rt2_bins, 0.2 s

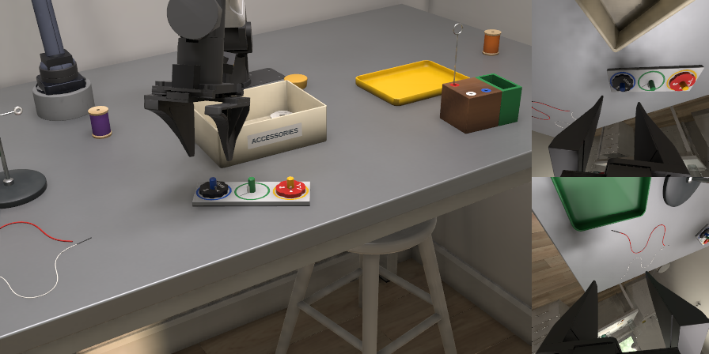R 339 -344 115, 40 40 -83, -19 92 35, 75. L 419 88 67, 23 -24 -94, 75 66 1, 52. Camera 1210 -256 486, -78 42 -47, 49 87 -4

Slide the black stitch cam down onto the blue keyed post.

0 128 128 128 128 128 128 0 118 134 149 127 127 128 79
